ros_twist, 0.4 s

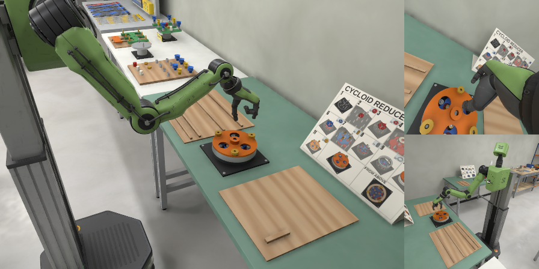R 617 -234 1002, 2 0 -100, 97 -24 2, 35, tips 15 13 124, 15 81 126, 6 43 74, -10 40 66. Base. Camera 48 -1018 1570, 37 74 -56, 90 -44 2

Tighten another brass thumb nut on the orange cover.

twist: {linear: {x: -0.070, y: 0.016, z: 0.043}, angular: {x: 0.00, y: 0.03, z: 0.00}}
gripper: {position: 0.035}
thumb: {thumb_x: 0.000, thumb_y: 0.000, thumb_z: 0.000}
index: {index_x: 0.000, index_y: 0.000, index_z: 0.000}
middle: {middle_x: 0.000, middle_y: 0.000, middle_z: 0.000}
ring: {ring_x: 0.000, ring_y: 0.000, ring_z: 0.000}
cmd_vel: {linear: {x: 0.000, y: 0.000}, angular: {z: 0.000}}
